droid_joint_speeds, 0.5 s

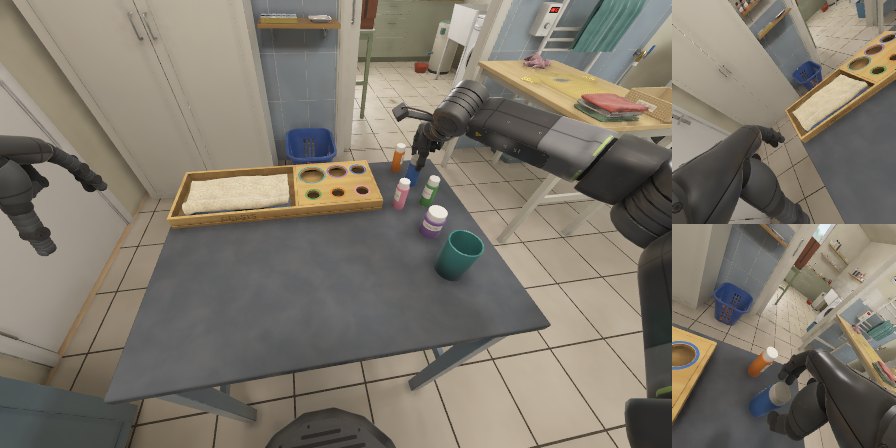R joints 108 46 -97 77 -119 63 -122, 697 -328 83, 10 -2 -100, 95 -31 10, 46, tips 15 16 124, 24 77 125, 6 78 125, -10 40 66, -21 39 59. L joints 93 68 -47 122 77 -99 47, 456 299 202, 0 0 -100, -100 0 0, 96, tips 15 12 123, 23 -105 124, 6 -106 126, -10 -40 66, -21 -39 60. Torso joints 170. Base. Head -9 37. Camera 170 -13 447, 66 -12 -74, -15 -99 3

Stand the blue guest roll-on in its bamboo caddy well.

[0.00, 0.00, 0.00, 0.00, 0.00, 0.00, 0.00, 0.63, 0.000, 0.011, 0.000, 0.000, -0.010, 0.000, 0.000, -0.013, 0.000, 0.000, 0.000, 0.000, 0.000, 0.000, 0.000, 0.00, 0.00, 0.00, 0.00, 0.00, 0.00, 0.00, 0.00, 0.000, 0.000, 0.000, 0.000, 0.000, 0.000, 0.000, 0.000, 0.000, 0.000, 0.000, 0.000, 0.000, 0.000, 0.000, 0.000, 0.000, 0.000, 0.000, 0.00, 0.00]
